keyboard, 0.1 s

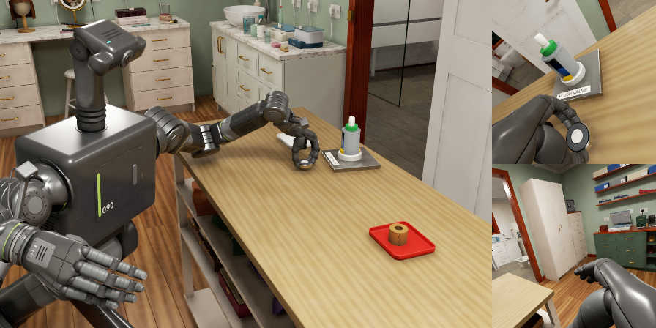R -199 472 664, 75 58 32, 55 -28 -79, 96, tips 15 -12 123, 21 106 124, 4 106 125, -13 107 122, -28 104 102. L 164 671 1493, -1 100 0, -80 -1 -60, 41, tips 15 -18 124, 24 -74 125, 6 -73 125, -10 -40 63, -21 -39 57. Base. Camera 699, -1 41 91, 100 2 0

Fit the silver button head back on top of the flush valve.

L> r7 x15
